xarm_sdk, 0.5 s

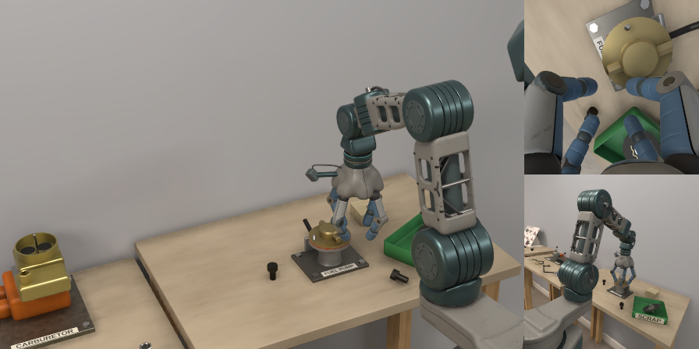R 542 -159 114, 0 0 -100, 0 -100 0, 55, tips 0 -37 158, 37 0 158, 0 37 158, -37 0 158. Base. Camera -460 1125 1142, 62 -62 -48, -72 -69 -4
arm.set_servo_cartesian([541.7, -159.4, 114.3, 180.0, -0.2, 0.1])
arm.set_gripper_position(293)
arm.move_thumb(0.0, -37.1, 157.5)
arm.move_index(37.5, 0.0, 157.7)
arm.move_middle(0.0, 37.2, 157.7)
arm.move_ring(-37.0, 0.0, 157.7)
base.move(0.0, 0.0, 0.0)

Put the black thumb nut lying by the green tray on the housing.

arm.set_servo_cartesian([457.6, -182.9, 71.1, 180.3, 0.1, -33.5])
arm.set_gripper_position(232)
arm.move_thumb(0.0, -33.8, 157.0)
arm.move_index(33.3, 0.0, 156.8)
arm.move_middle(0.0, 33.6, 156.8)
arm.move_ring(-33.4, 0.0, 156.8)
